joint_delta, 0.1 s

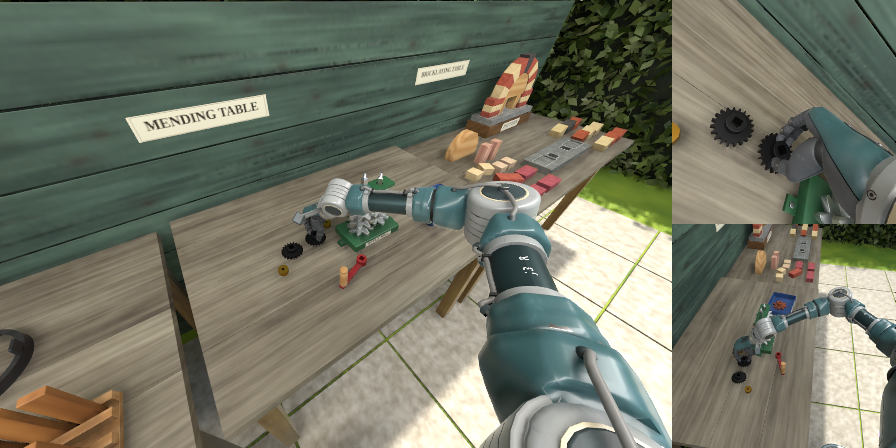R joints 83 47 -99 85 63 -44 39, 658 -183 36, 0 -1 -100, 97 23 0, 23, tips 15 27 124, 23 64 125, 6 64 125, -9 41 57, -21 40 52. Torso joints 629. Base. Head -23 42. Camera 132 -36 577, 68 -28 -68, -39 -92 0

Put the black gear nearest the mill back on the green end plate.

R551515507525544457479485t503531488i498483494m500484493r499501499l500501499 T499 B500500500
